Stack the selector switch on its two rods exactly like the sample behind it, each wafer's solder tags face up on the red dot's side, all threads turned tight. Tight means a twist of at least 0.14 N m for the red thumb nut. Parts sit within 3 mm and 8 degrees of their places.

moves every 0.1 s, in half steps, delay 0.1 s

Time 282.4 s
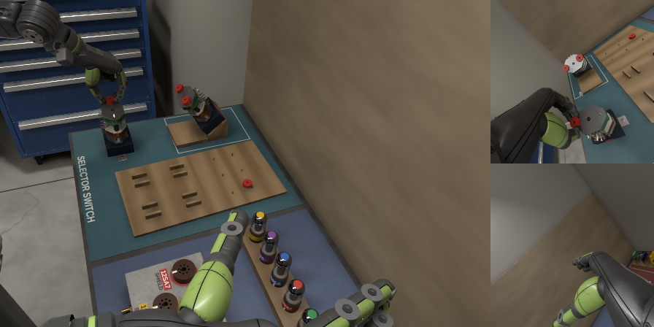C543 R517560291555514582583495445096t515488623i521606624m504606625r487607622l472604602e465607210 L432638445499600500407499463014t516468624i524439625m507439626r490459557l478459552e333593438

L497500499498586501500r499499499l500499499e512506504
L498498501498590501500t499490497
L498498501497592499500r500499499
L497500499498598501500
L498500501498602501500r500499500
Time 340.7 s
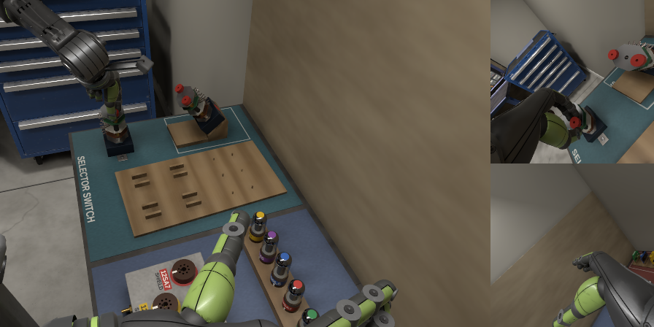C543 R517560291555514582583495445096t515488623i521606624m504606625r487607622l472604602e465607210 L437637433500600501516501401017t515469624i524438625m506436625r490460566l478461560e379579450

Lt501493498i499502499m500506498r500500497l501500497
L497498499500512500500t501493498
L497498499500534500500t501491497i500504499m500505498r500500497l501499497
L497498499499562498500t500490497i500504499m499506498r500500497l501499497
L497498499497590499500r500500497
L497498499500606500500t500489497i499505499m500507498r500500497l500500498
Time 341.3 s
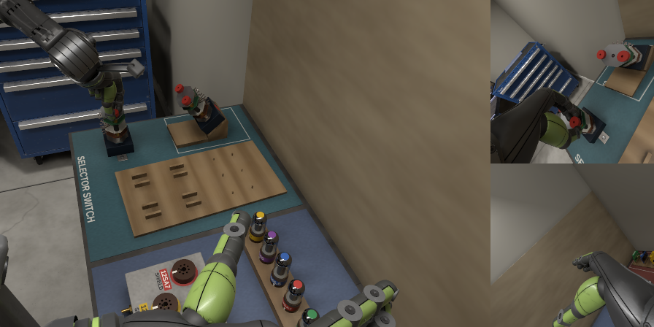C543 R517560291555514582583495445096t515488623i521606624m504606625r487607622l472604602e465607210 L437638433500600500483500402015t516468624i523438625m506438625r490460561l479460555e366583450

L497498499500608500500r500500497l500500498
L497498499500602500500t500486495i499507498m500508497l500500498
L497500499499596498500t500484494i499508497m499509496r500499498l500499498e408544464
L497500499499592498500t500484495
L498498501499590498500l500499499
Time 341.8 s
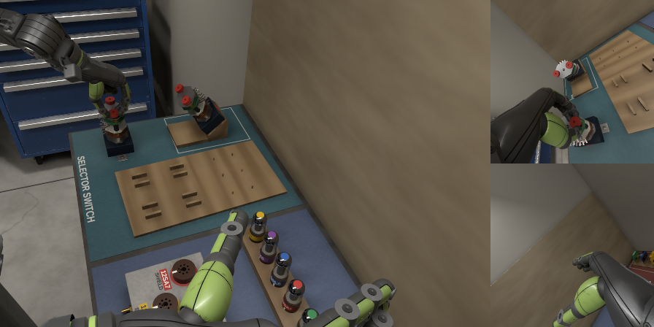C543 R517560291555514582583495445096t515488623i521606624m504606625r487607622l472604602e465607210 L437638433499600500410499456014t516467624i523438625m506439625r490460558l479460552e340594442

L498498501498588501500r499499499l500499499
L498498501498588501500
L500498500497590499500
L500500500497590499500t499485495r500498499
L500498500498598501500
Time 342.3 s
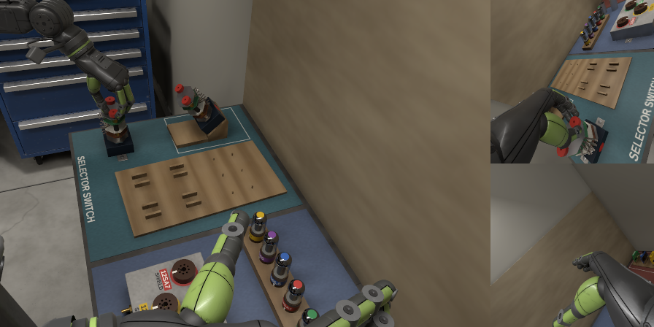C543 R517560291555514582583495445096t515488623i521606624m504606625r487607622l472604602e465607210 L437638433499600501406499535014t516467624i523438625m505439625r490459557l478458551e342592443

L500498500499608503500
L500500500498612501500e591464527
L500498500497612502500
L500498500499614503500e610456515
L499498498499614503500
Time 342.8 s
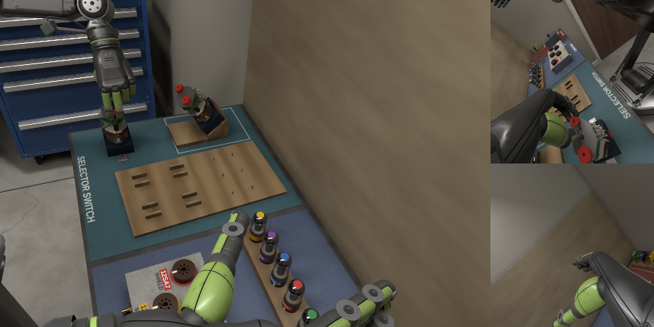C543 R517560291555514582583495445096t515488623i521606624m504606625r487607622l472604602e465607210 L436638433499600501478499598014t516467624i523438625m505439625r490457556l478458551e365583450

L499496498499614503500
L499498498499614503500
L499498498499598503500t498489496i499506498m501507497e575482492
L499498498499574503500t497491497i499505499m501506498
L499496498500544500500
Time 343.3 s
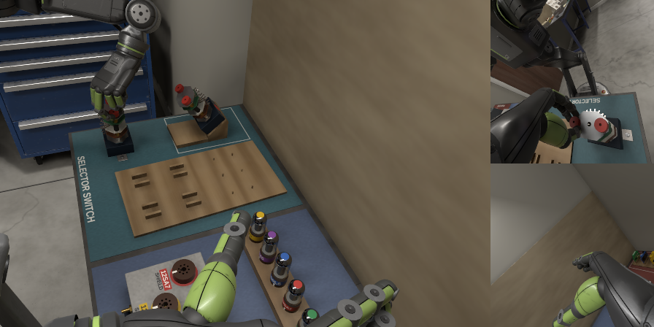C543 R517560291555514582583495445096t515488623i521606624m504606625r487607622l472604602e465607210 L437638434498600501568500573014t515468624i523438624m506439625r490457556l478458551e386578449

L497498499500518500500t499490497i500504499
hold
hold
L499496498t500490497i499503499
L499496498500496500500t500496499i500501500m500503499
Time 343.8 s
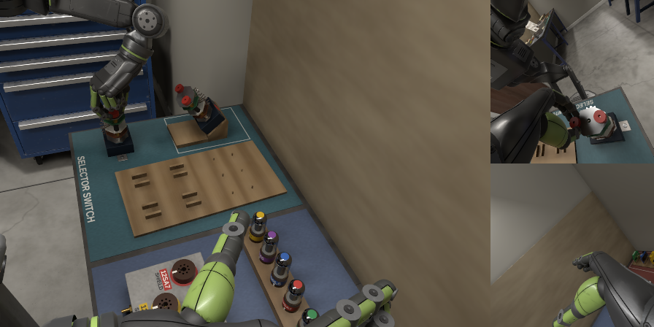C543 R517560291555514582583495445096t515488623i521606624m504606625r487607622l472604602e465607210 L437638434498600501577501563015t514468624i524439625m507438625r490457556l478458551e387578449

L497496499500480500500t500501500i500499500m500499500
L497494499500458500500t500503500i500498500m500497500
L497492499502430499500t500504500i500496500m500496500e456502505
L497494499502408499500t500504500i500496500m500496500e436506506
L497496499500400500500m500496500
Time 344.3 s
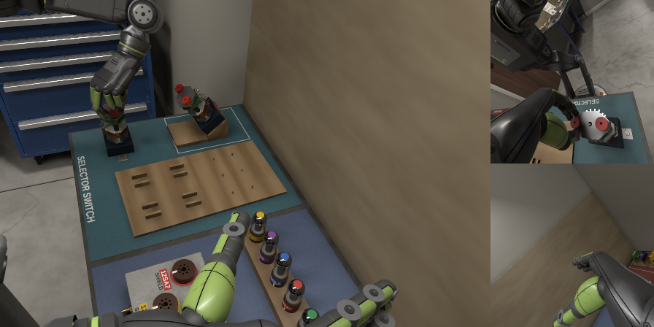C543 R517560291555514582583495445096t515488623i521606624m504606625r487607622l472604602e465607210 L437637434498600502547499588022t513472624i524435625m507434625r490457556l478458551e378579450

L497498499499398498500t501502500i500498500m500498500r500501502l501502503
L497498499501398497500r500502506l501502506
L497498499502398499500r500501504
L496498498500398500500i500499501r500503504l500500502
L498498497500398500500r500502503l500500502
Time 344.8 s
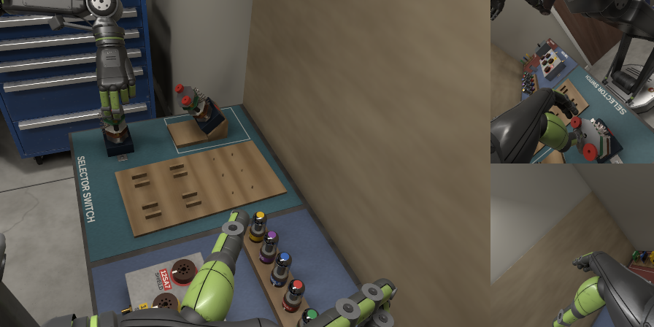C543 R517560291555514582583495445096t515488623i521606624m504606625r487607622l472604602e465607210 L436637433498600501456498590027t514474624i524433625m507432626r490459561l479461556e354587448

L498496497500396500500r500501503
L498498497500398500500r500500502l500501502e436536471
L499498498499402498500r500500502l500500502
L501496497499408498500r500499502
L499500498500410500500
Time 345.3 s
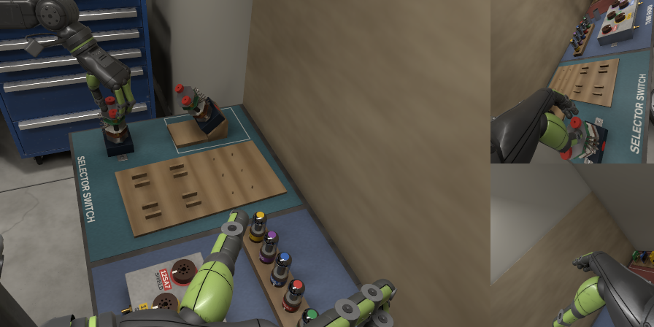C543 R517560291555514582583495445096t515488623i521606624m504606625r487607622l472604602e465607210 L436637433499600500402499518028t514474624i524432626m507432626r490461565l478461559e338595441

L502498499500412500500
L502498499500410500500
L502498499501408502500
L503498501503404501500
L503498501502400499500
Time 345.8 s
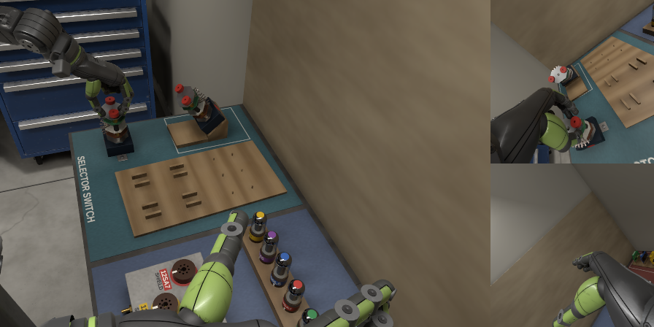C543 R517560291555514582583495445096t515488623i521606624m504606625r487607622l472604602e465607210 L437637432499600500420499439028t514474624i524432626m507432626r490460566l478461559e347590446

L503500501500396500500e620452528
L501502502501396502500
L501502502501402502500e617458509
L500504500501420502500
L498502501501446502500
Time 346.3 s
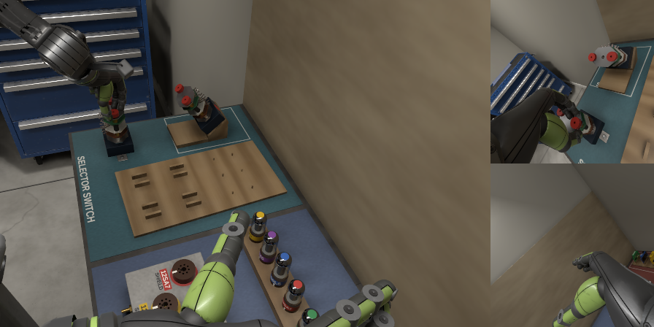C543 R517560291555514582583495445096t515488623i521606624m504606625r487607622l472604602e465607210 L437637433501600500499500400028t514474624i524432626m507432626r490460566l478461559e376580450

L496500500501474502500
hold
L497498499
hold
Lt501496501i500507500m500506500
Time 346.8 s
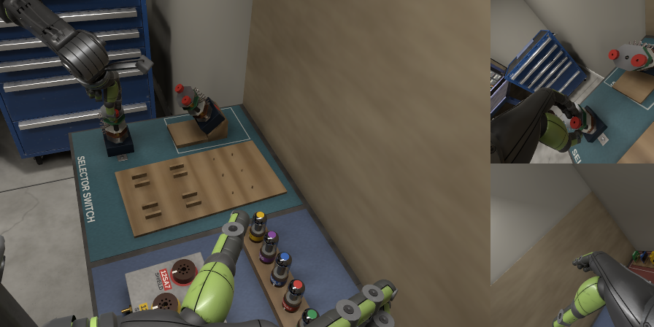C543 R517560291555514582583495445096t515488623i521606624m504606625r487607622l472604602e465607210 L437638433500600501516501401028t514474624i524432626m507432626r490460566l478461559e379579450

hold
Lt501496500i500506499m500506499
Lm500501499
Lt500494499i499504499m499503499r500500499l501500499
Lt501488497i499507498m499506498r500500497l501500497
Lt502482494i498510497m499509497
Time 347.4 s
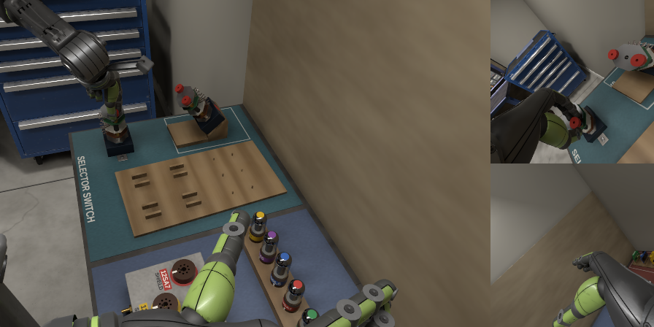C543 R517560291555514582583495445096t515488623i521606624m504606625r487607622l472604602e465607210 L437638433499600501516501401016t515469624i524439625m506438625r490460565l479461559e379579450

Lt501485495i498509497m500507497r500500497l501500497
L497498499500506500500i498509497m500507497r500500497
L497498499500526500500t501487496r500500497l500500498
L497498499499554498500m500506498r500500497l500500498
L497498499497584499500t501488496i499508498r500500497l500500498
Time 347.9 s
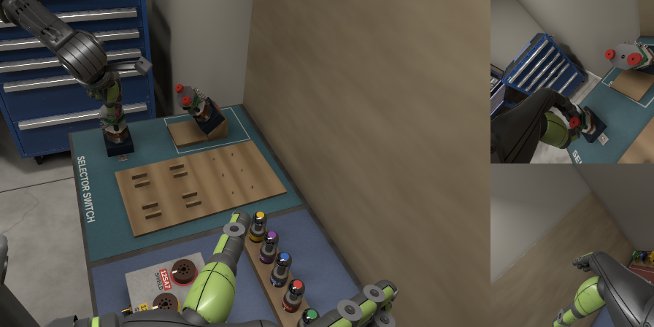C543 R517560291555514582583495445096t515488623i521606624m504606625r487607622l472604602e465607210 L437638433499600501503501400014t515468624i523440625m506439625r490460561l479460555e374581450

L497498499498602501500l500499498
L496498498500606500500t500489497i499507498r500499498l500499498
L496498498499604498500t500490497m500505498e380548467
L497498499499600498500l500499499
L497498499499594498500t500491498m500504499r499499499l500499499e427540467
